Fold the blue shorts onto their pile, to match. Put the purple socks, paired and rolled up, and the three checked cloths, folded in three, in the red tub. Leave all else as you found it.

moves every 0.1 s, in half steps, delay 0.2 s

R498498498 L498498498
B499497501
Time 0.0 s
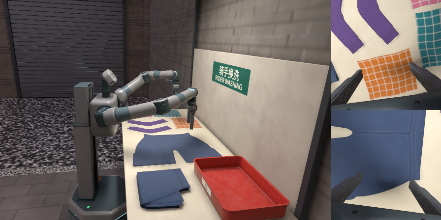C517 R553664674500600500493500600128e496608612 L527646783500600500493500600128e452592822

B495490503
B490479505
B485468508
B481458510
B478450512
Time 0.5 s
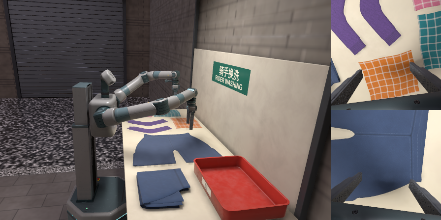C517 R551664669500600499492501600128e494608605 L523646778500600499492500600128e447592815

B476445514
B474441515
B473439515
B473438515
B474440515
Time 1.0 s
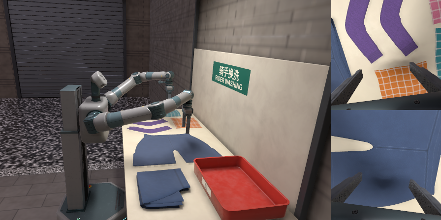C517 R541664648500600500487500599128e487608582 L508646755500600500487500599128e430592788

B475444514
B478450513
B481457511
B485466509
B489476506
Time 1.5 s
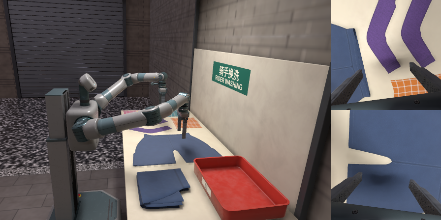C517 R532664625500600500482500598128e482608558 L493646730500600500482500598128e415593761

B493487503
hold
hold
hold
hold
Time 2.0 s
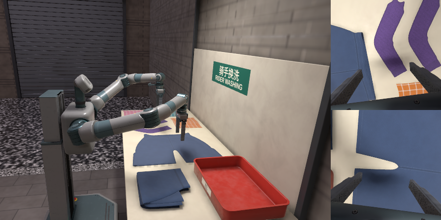C517 R530664622500600500481500598128e481608553 L491646727500600500481500598128e411593755

hold
R486498490500506500497 L496496488500494500497
R476498484500516500500 L494498480500484500491
R458500476500526500494 L492500468500474500500
R446500467500536500489 L488502456500464500495
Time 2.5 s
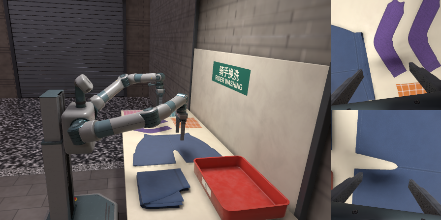C517 R528664621500600500485500599119e481608551 L490646725500600500476500597119e411592755

R436500461502542500500 L485504448500458500500
R432500461502546500494 L483506446500456500494
R430500461502546500500 L483508446500454500500
R428500461500546502494 L481510448500454500494e506484486
R428500461500546502500 L480512450500454500500
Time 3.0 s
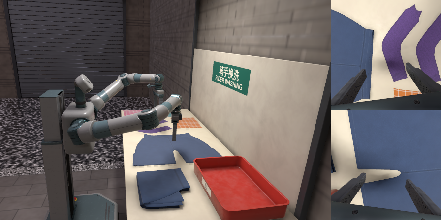C517 R516665614501600500514500599102e479606539 L488647716500600500450500587102e412590753

R430502461500546502494 L480514450500456500494
R430502461500544502500e479486446 L480516450500456500500
R428502461500544502495 L480518450500456500495
R428502461500546502500 L478520452500454500500
R428502463500546500494 L478520454500454500494
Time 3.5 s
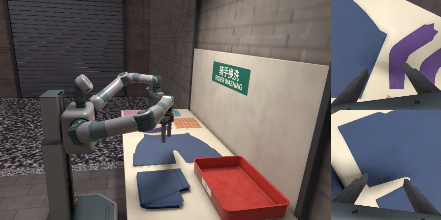C517 R504665607500600500541500591091e475603527 L485651707500600500428500570091e412587751

R428502463500546500500 L476522454500454500500e504486488
R428504463500546500494 L476524454500454500494e504486486
R430504463500546502500 L474526456500454500500e504486486
R430506463500546502493 L474528456498454500493e506490488
R430510463500546502500 L474532458498456500500
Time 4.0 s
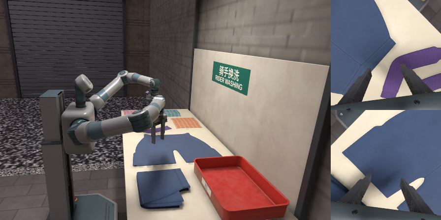C517 R490666600501600500567499574079e470600517 L480655698500600501410500544079e412584749

R428516465500546502493 L474540458500456500493
R428526463500546502500 L472550458500456500500
R428536463500544500494e480504460 L470560460500454500494
R428544463500544500500e480504462 L470570462500454498500
R428550465500544500495 L468576462500454498495
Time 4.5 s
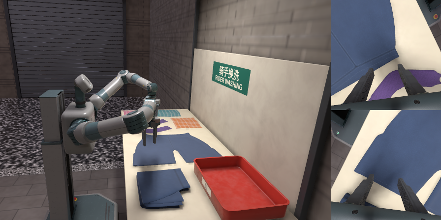C517 R475671592501600500588499547059e465600508 L475665689500600501401500511059e414583747

R432550469500542502500 L468574466498458500500
R440546473500538502500 L472568470498464500500e522506486
R454536478500530502500 L478554476498472500500
R466526484500520500500 L484540484500480500500
R478514490500512500500 L488522490500488500500
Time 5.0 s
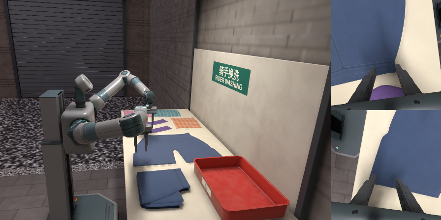C517 R464680587500600500597500524054e462601502 L470678684500600500401500487054e417584745

R488506496500506500497 L492510496500494500497
L496502498
hold
hold
hold
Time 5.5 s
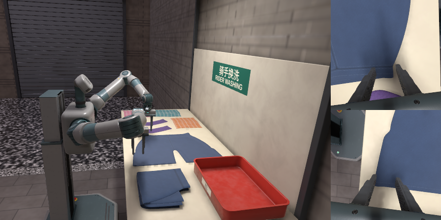C517 R462682586500600500598500519051e462602502 L469681683500600500402500481051e418584744

hold
hold
hold
hold
R496498500 L498498502
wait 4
R498508500 L498508502
R496520500 L498522504
R494540500 L500540508e516536512
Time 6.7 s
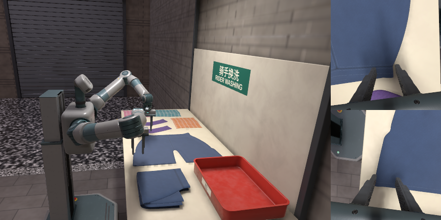C517 R461682586500600500598500519051e462602502 L469681683500600500402500482051e418584744

R494552500 L502554510e522556520
R494556500 L502558510500498500500
R494552500 L502554510
R494542500 L500542508
R494530500 L498532506
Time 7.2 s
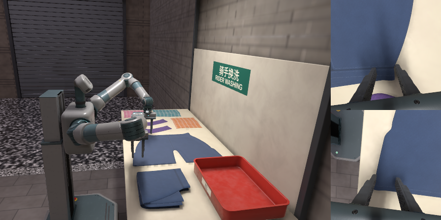C517 R461690586500600500598500519051e465607502 L469690684500600500402500481051e421592747

R496518500 L498518504
hold
hold
hold
hold
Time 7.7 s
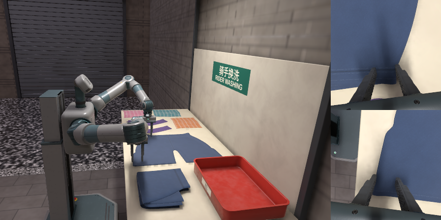C517 R460695586500600500598500519051e466610503 L470695685500600500402500481051e422595748

L498500500
R498502500 L498502500
R498504500 L498504500
R498506500 L498506500
L498506500
R498506500 L498506498
L498506498
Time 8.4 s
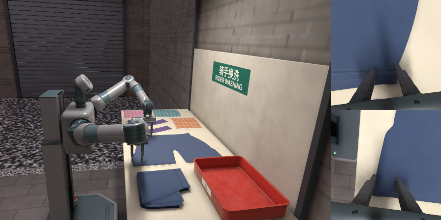C517 R460696586500600500598500519051e466611503 L469696685500600500402500481051e422595748

R498506498 L498506500
R498506498 L498506500
R498506500
R500506500500500502495 L500504500498500500495
R502506500 L502504500
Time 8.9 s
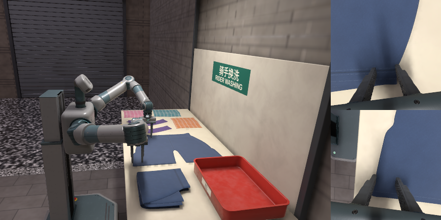C517 R460697586501600500598499519051e466611503 L469697685501600500402501481051e423595748

R504504500500500502495 L504504502500500500495
R506504500 L506504502
R506504500500500502495 L506504502500500502495
R506502500 L506504502
R506504500500500500495 L506504502500500502495
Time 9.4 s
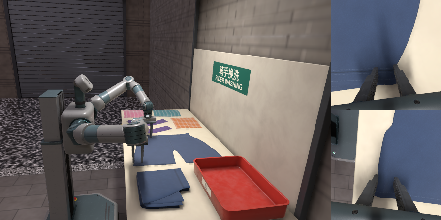C517 R461697586500600501598500519036e466612503 L471697685501600500402501481036e423596748

R506504500 L506504502500500500500
R506504500500500500495 L506504502500500500494
R506502502 L506504504
R506502502498500502494 L506504504500500500495
R508504502 L506504504
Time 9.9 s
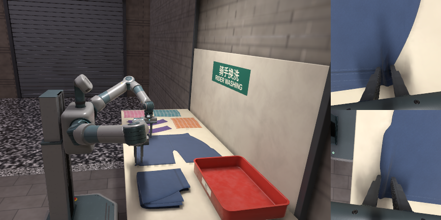C517 R463697586500600501598499519020e466612503 L472697686501600500402501481021e423596747

R506504500500500500495 L506504502500500500495
R508504500500500500500 L506504502
R506502500500500500494 L506504502500500500495
R508504500 L506504504
R508504500500500500496 L506504504500500502496
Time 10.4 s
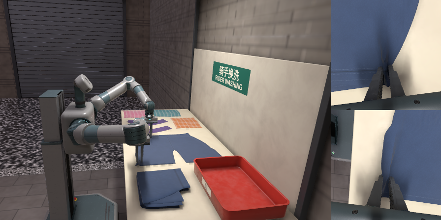C517 R464697586500600501598500519012e467612503 L473697686501600500402501481011e424597747

R508504502 L508504504
R508504502 L508504504
R508502502 L508504504
R506504500
hold
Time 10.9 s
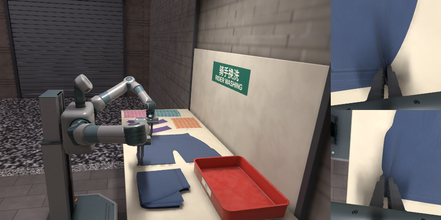C517 R465697587500600501598500519009e467612503 L475697686500600500402500481009e424597747

L502504502
R502502500
hold
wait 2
R502488500 L502496502
R506472500 L504486502
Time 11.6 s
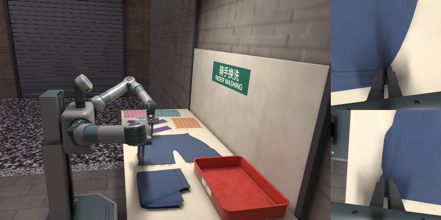C517 R466697587500600501598500519009e467613503 L475697686500600500402500481009e425597747

R514446502 L508472504
R518426504 L510460504502500498500
R522414504498500500500 L512452504
R526410504e488452508 L514450504
R530410506 L516452504
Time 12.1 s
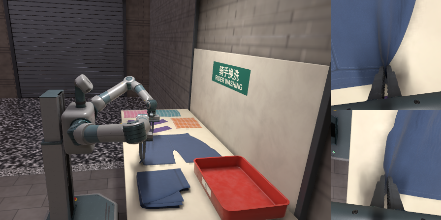C517 R469687587500600501598500519007e465608503 L477692687500600500402500481007e424595747

R534412508498500498500 L518454504
R536414508 L518458504
R538416510 L518460504
R542418510 L520462504
R548418510 L520462504
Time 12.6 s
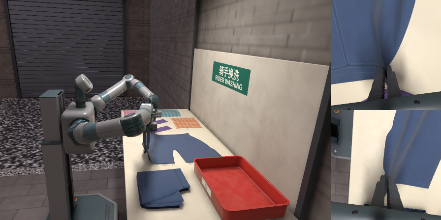C517 R477669589500600499598500519007e463600505 L481683687500600500402500481007e423592745

R552420509e500470526 L522464506e504488486
R556424511e500468530 L522466506
R558428511 L522468506
R562434513 L524470506
R566440513 L524472506
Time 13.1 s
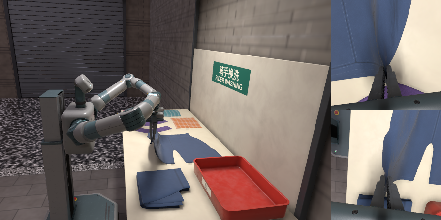C517 R486655591500600499598500519007e463593509 L486677688500600500402500481007e423590743

R570444513 L524474506
R574448513 L524476506
R574452513 L524476504
R572458513 L524478504
R564466511 L520482504
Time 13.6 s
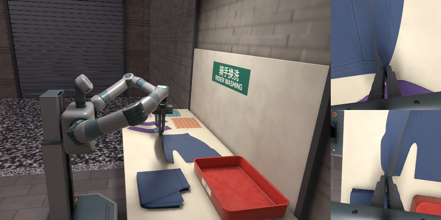C517 R501644593500600500598500519007e465591517 L491672689500600500402500481007e424589741

R552474509 L516486504
R538482508e508494530 L510490504
R522488504 L506492502
hold
hold
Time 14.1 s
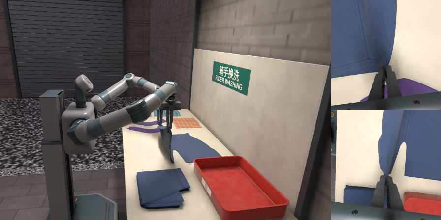C517 R511640595500600499598500519007e468589524 L494669690500600500402500481007e426589740

hold
hold
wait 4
B506500500
B516500500
B529500500
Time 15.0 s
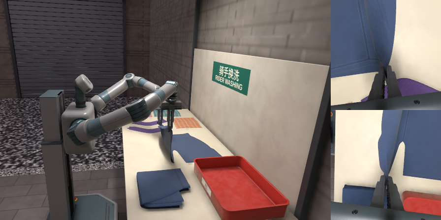C517 R512639596501600499598499519007e468589525 L495668690501600500402501481007e427589740

B539500500
B546500500
R500498500 B547500499
B545499499
B539499500
